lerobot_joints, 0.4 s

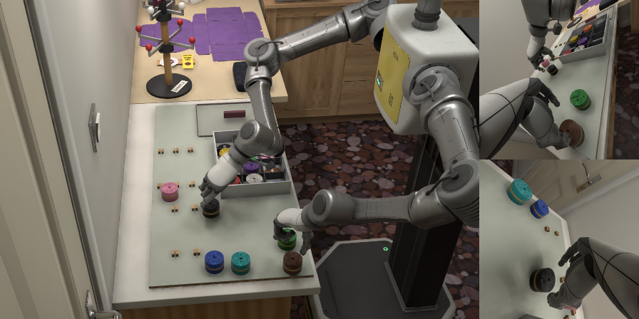R joints 71 16 -90 91 24 -69 53, 644 124 79, 31 -31 -90, 69 72 -1, 39, tips 12 12 134, 16 89 136, 7 47 80, -11 43 71. L joints 48 95 -93 133 28 -18 43, 447 338 90, 0 0 -100, -72 70 0, 39, tips 12 -12 134, 16 -89 136, 7 -47 80, -11 -43 71. Torso joints 780. Base. Camera 698 1384 1217, -8 -78 -62, -99 10 0
{"right_j1.pos": 71.0, "right_j2.pos": 16.2, "right_j3.pos": -90.0, "right_j4.pos": 91.4, "right_j5.pos": 24.3, "right_j6.pos": -68.7, "right_j7.pos": 53.1, "right_grip.pos": 38, "right_thumb_x.pos": 12.3, "right_thumb_y.pos": 12.4, "right_thumb_z.pos": 133.8, "right_index_x.pos": 16.5, "right_index_y.pos": 88.9, "right_index_z.pos": 135.5, "right_middle_x.pos": 7.0, "right_middle_y.pos": 47.0, "right_middle_z.pos": 79.8, "right_ring_x.pos": -10.8, "right_ring_y.pos": 43.3, "right_ring_z.pos": 70.9, "left_j1.pos": 47.6, "left_j2.pos": 94.8, "left_j3.pos": -92.5, "left_j4.pos": 133.2, "left_j5.pos": 27.5, "left_j6.pos": -17.6, "left_j7.pos": 43.5, "left_grip.pos": 38, "left_thumb_x.pos": 12.3, "left_thumb_y.pos": -12.3, "left_thumb_z.pos": 134.1, "left_index_x.pos": 16.5, "left_index_y.pos": -89.2, "left_index_z.pos": 135.7, "left_middle_x.pos": 6.7, "left_middle_y.pos": -46.7, "left_middle_z.pos": 80.2, "left_ring_x.pos": -10.8, "left_ring_y.pos": -43.5, "left_ring_z.pos": 71.1, "t1.pos": 780.0, "forward.pos": 0.0, "left.pos": 0.0, "turn_left.pos": 0.0}

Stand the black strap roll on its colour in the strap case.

{"right_j1.pos": 70.7, "right_j2.pos": 15.8, "right_j3.pos": -90.2, "right_j4.pos": 90.8, "right_j5.pos": 23.4, "right_j6.pos": -68.5, "right_j7.pos": 53.2, "right_grip.pos": 38, "right_thumb_x.pos": 12.6, "right_thumb_y.pos": 12.4, "right_thumb_z.pos": 133.8, "right_index_x.pos": 16.5, "right_index_y.pos": 89.0, "right_index_z.pos": 135.5, "right_middle_x.pos": 7.1, "right_middle_y.pos": 47.0, "right_middle_z.pos": 79.9, "right_ring_x.pos": -11.0, "right_ring_y.pos": 44.0, "right_ring_z.pos": 70.6, "left_j1.pos": 45.3, "left_j2.pos": 95.5, "left_j3.pos": -92.8, "left_j4.pos": 130.4, "left_j5.pos": 27.0, "left_j6.pos": -13.7, "left_j7.pos": 42.1, "left_grip.pos": 38, "left_thumb_x.pos": 12.4, "left_thumb_y.pos": -11.6, "left_thumb_z.pos": 134.1, "left_index_x.pos": 16.5, "left_index_y.pos": -89.0, "left_index_z.pos": 135.7, "left_middle_x.pos": 6.7, "left_middle_y.pos": -46.8, "left_middle_z.pos": 80.3, "left_ring_x.pos": -10.8, "left_ring_y.pos": -43.5, "left_ring_z.pos": 71.2, "t1.pos": 780.0, "forward.pos": 0.0, "left.pos": 0.0, "turn_left.pos": 0.0}
